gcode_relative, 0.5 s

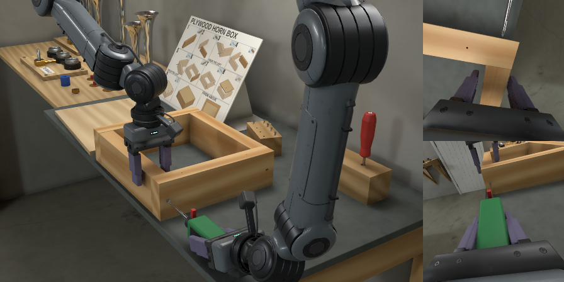R -28 -167 38, 14 93 -34, 99 -16 -2, 46. L 11 64 73, 0 0 -100, -99 16 0, 58. Base. Camera -596 -820 612, 61 69 -40, 75 -66 0

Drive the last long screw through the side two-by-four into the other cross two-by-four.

T1 G91 G1 X25.9 Y-15.1 Z67.5 A-6.2 B-9.8 C11.7 S36.5
T2 G91 G1 X-0.2 Y-0.6 Z61.4
